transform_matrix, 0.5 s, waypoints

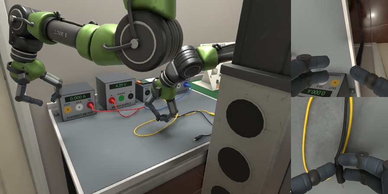R 231 25 52, 4 3 -100, -90 -43 -5, 5, tips 0 -13 128, 12 7 131, -12 11 130. L 358 367 143, 0 -32 -95, 27 91 -31, 26, tips 0 22 129, 12 -21 130, -12 -21 131. Base. Camera -267 402 392, 78 -49 -38, -53 -85 1
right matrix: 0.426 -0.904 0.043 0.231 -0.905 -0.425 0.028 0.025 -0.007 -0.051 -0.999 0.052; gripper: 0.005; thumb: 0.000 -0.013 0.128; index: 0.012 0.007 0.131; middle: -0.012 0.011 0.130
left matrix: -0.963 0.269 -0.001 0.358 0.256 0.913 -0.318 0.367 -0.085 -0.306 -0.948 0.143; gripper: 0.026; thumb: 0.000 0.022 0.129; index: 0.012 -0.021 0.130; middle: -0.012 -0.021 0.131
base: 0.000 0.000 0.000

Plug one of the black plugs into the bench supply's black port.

right matrix: -0.269 -0.962 0.052 0.292 -0.963 0.269 -0.013 0.021 -0.002 -0.053 -0.999 0.065; gripper: 0.000; thumb: 0.000 -0.007 0.125; index: 0.012 0.001 0.127; middle: -0.012 0.006 0.128
left matrix: -0.963 0.269 -0.001 0.358 0.256 0.913 -0.318 0.368 -0.085 -0.306 -0.948 0.143; gripper: 0.027; thumb: 0.000 0.022 0.130
